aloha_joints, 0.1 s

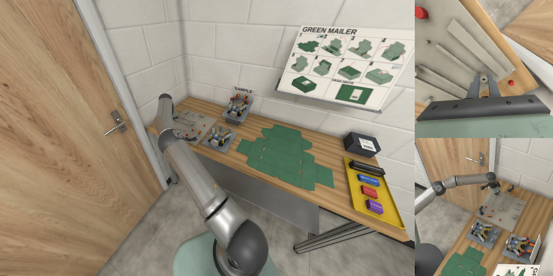R joints -23 72 -56 40 55 69 -12, 809 89 25, 26 1 -97, -3 100 0, 18. Torso joints 479. Base. Head -21 44. Camera 9 121 627, 67 -26 -69, -36 -93 0
[-0.405, 1.258, -0.973, 0.702, 0.966, 1.200, -0.205, 0.17, 0.479, 0.000, 0.000, 0.000, -0.365, 0.766]

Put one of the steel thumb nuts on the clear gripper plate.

[-0.410, 1.242, -0.974, 0.717, 0.961, 1.205, -0.211, 0.00, 0.479, 0.000, 0.000, 0.000, -0.362, 0.765]
